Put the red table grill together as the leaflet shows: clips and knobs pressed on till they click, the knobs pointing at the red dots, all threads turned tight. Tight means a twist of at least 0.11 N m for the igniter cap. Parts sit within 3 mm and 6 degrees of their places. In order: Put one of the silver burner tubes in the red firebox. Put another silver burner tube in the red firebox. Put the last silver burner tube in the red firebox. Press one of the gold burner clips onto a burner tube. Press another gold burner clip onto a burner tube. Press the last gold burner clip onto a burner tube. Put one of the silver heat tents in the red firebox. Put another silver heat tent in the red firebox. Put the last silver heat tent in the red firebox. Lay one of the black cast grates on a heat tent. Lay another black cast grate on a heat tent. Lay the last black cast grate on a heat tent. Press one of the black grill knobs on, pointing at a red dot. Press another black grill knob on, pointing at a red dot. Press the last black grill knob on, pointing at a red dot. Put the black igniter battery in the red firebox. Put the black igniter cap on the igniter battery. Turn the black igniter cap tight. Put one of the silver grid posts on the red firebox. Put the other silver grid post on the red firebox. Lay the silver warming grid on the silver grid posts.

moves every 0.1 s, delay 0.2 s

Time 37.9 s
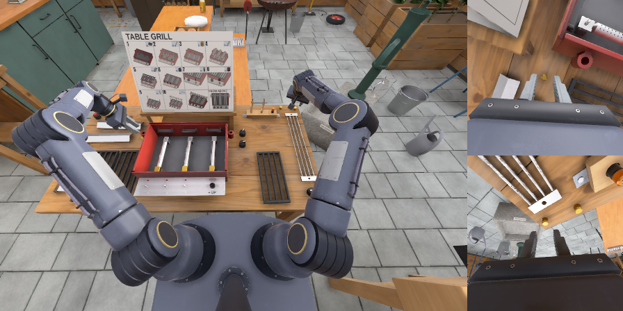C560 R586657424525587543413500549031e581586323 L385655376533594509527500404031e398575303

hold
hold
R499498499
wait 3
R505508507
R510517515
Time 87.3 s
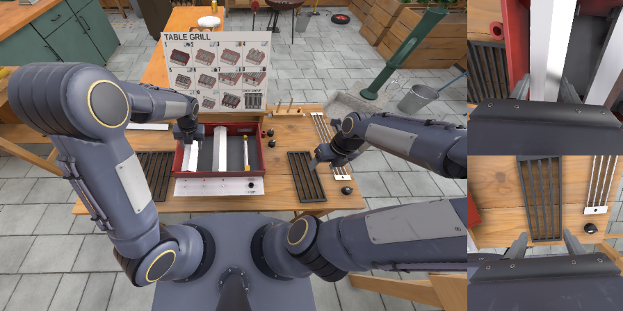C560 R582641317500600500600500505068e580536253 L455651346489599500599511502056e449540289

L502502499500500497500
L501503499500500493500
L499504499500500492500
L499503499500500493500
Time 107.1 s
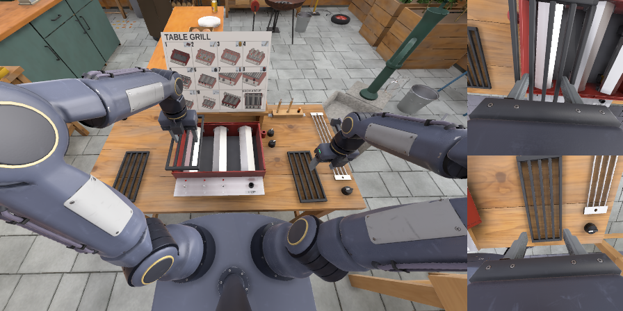C560 R582641317500600500600500505068e580536253 L459626339500600500600501502060e440533270

L544493513
L534494510
L522495506
L509496502
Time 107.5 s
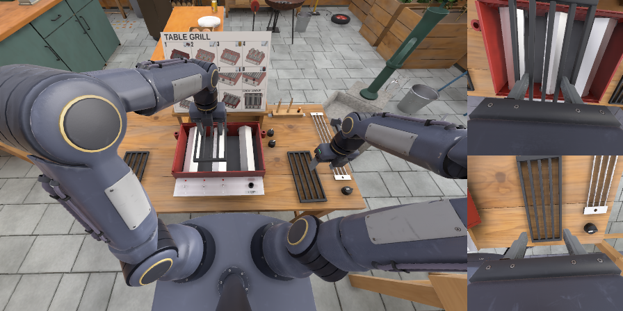C560 R582641317500600500600500505068e579536253 L481624346500600500600500502060e453535277

hold
hold
hold
hold
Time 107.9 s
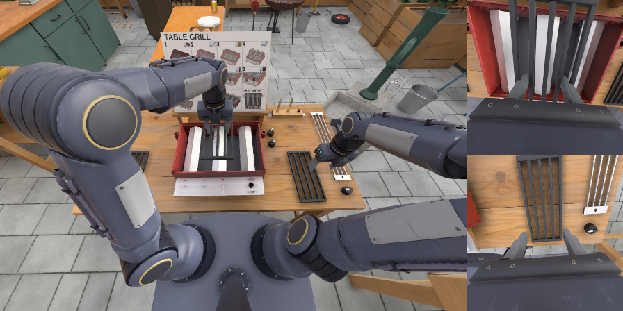C560 R582641317500600500600500505068e579536253 L485624347500600500600500502060e457536279

L498496498
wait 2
L499497499
hold
L499499499
L499508498500500499500
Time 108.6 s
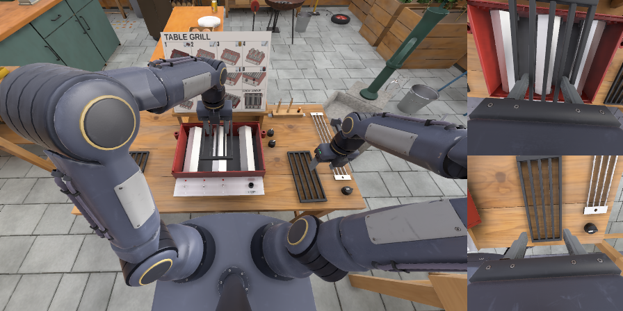C560 R582641317500600500600500505068e579536253 L484624347500600500600500502060e456536279

L500518498499500497500
L501526498499500496500
L500529499499500496500
L500525498499500496500
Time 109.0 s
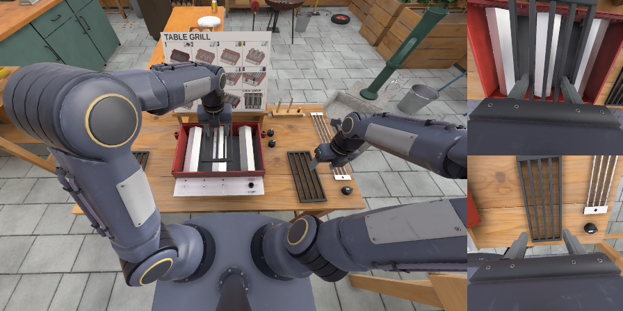C560 R582641317500600500600500505068e579536253 L485629347502600499600498502060e456537281

L500517498499500497500
L500510498
L500505499
L499502501
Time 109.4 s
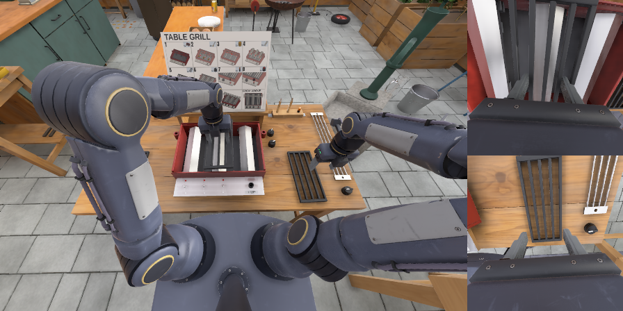C560 R582641317500600500600500505068e580536253 L485641346507600498600493502060e457539286

L499499502
L499498501502500500500
L499499501503500500500
L497498500
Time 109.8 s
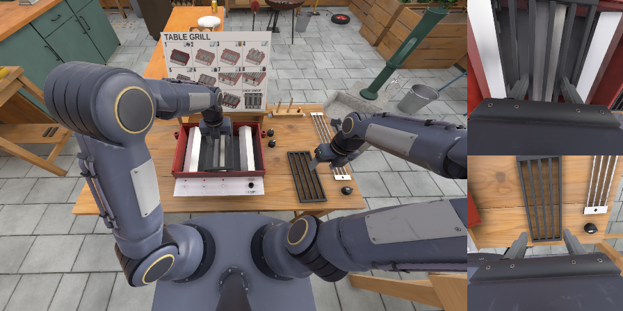C560 R582641317500600500600500505068e579536253 L485644347507600497600493502060e458540288

L496497500
L496498500501500502500
L498500500501500505500
L498501500500500506500
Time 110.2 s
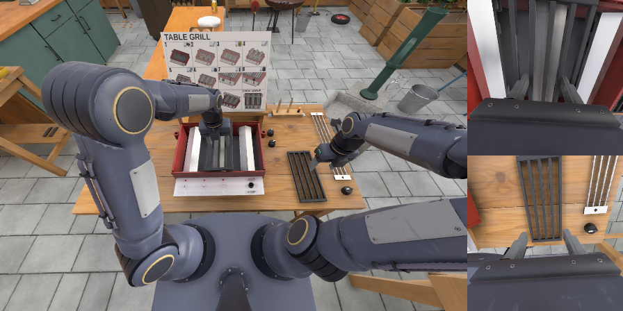C560 R582641317500600500600500505068e579536253 L484645347507600500600493502060e457540288

L499500499500500504500
L499500499
hold
hold
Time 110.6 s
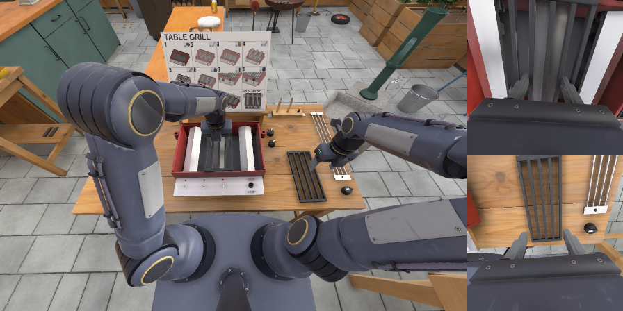C560 R582641317500600500600500505068e579536253 L484646347500600500600500502060e461541288

L499502499500500500510
L499502499500500500508
hold
hold
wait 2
